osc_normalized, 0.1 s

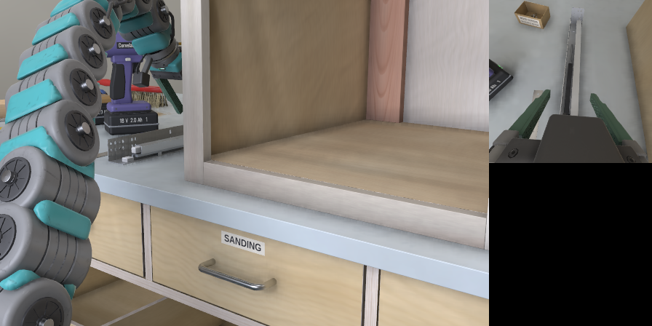R 693 301 105, 60 3 -80, 5 -100 0, 80. Camera -270 -666 301, 74 64 -22, 65 -76 0

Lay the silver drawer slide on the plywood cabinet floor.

[0.005, 0.000, -0.001, 0.000, -0.005, 0.001, -1.00]
